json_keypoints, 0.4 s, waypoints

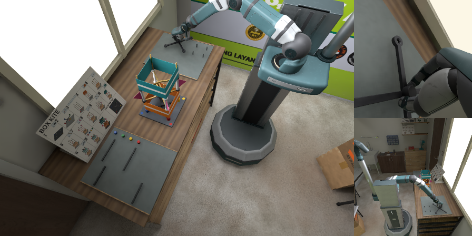R -155 -675 50, -23 0 -97, -1 -100 0, 6, tips 15 30 124, 15 61 126, 6 41 64. Base. Camera 923 -185 1076, -43 -22 -88, -39 92 -3
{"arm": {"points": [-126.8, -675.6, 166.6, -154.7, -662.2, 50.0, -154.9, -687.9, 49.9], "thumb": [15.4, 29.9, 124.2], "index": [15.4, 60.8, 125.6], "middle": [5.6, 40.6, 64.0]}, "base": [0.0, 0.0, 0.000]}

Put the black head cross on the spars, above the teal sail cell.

{"arm": {"points": [-112.6, -626.7, 314.3, -140.6, -616.2, 197.6, -140.8, -636.2, 197.6], "thumb": [17.2, 50.4, 117.3], "index": [19.2, 41.6, 118.4], "middle": [5.3, 40.6, 64.6]}, "base": [-0.1, 0.0, 0.000]}
